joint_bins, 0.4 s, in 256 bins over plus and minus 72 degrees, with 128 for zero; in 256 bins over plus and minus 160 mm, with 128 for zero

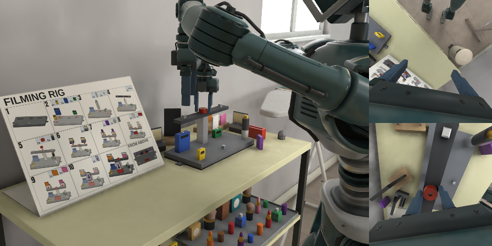R joints 99 80 -101 89 -88 88 106, 424 -503 161, 0 0 -100, -99 11 0, 40. L joints 113 12 -89 88 -67 96 -103, 416 -12 323, 0 0 -100, 0 100 0, 110. Torso joints 488. Base. Camera 296 927 534, 13 -95 -29, -99 -14 1

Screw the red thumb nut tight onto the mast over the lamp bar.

128 128 128 128 128 128 130 60 128 128 128 128 128 128 128 255 128 128 128 128
